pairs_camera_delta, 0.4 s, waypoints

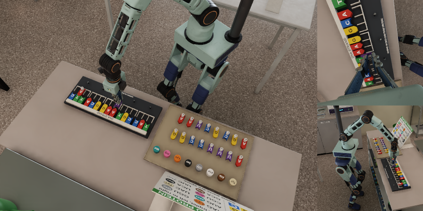R -198 -33 1254, -2 49 87, 42 -79 45, 13. Base. Camera 1188, 2 -49 -87

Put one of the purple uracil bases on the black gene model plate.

position x=-110 y=-48 z=+26 rotation rx=+0.2 ry=-0.5 rz=-0.3 grip=-6 | base forward=+0 left=+0 turn_left=+0.0
